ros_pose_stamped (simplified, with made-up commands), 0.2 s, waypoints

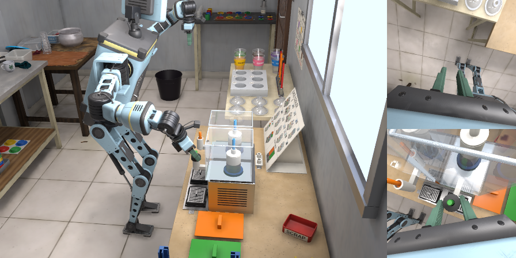R 478 -617 234, 43 26 -86, 51 -86 0, 39. L 333 318 419, 0 0 -100, 0 -100 0, 25. Base. Camera 666 -1913 1109, -13 86 -50, 99 13 -3
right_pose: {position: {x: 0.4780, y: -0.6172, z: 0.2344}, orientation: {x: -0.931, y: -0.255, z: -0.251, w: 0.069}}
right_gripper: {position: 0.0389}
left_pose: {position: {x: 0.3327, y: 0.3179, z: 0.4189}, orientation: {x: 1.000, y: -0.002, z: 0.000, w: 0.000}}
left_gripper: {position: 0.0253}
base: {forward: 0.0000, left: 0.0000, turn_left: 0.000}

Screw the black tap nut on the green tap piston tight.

right_pose: {position: {x: 0.4772, y: -0.6168, z: 0.2344}, orientation: {x: -0.960, y: -0.104, z: -0.259, w: 0.028}}
right_gripper: {position: 0.0333}
left_pose: {position: {x: 0.3334, y: 0.3181, z: 0.4189}, orientation: {x: 1.000, y: -0.002, z: 0.000, w: 0.000}}
base: {forward: 0.0001, left: 0.0000, turn_left: 0.000}
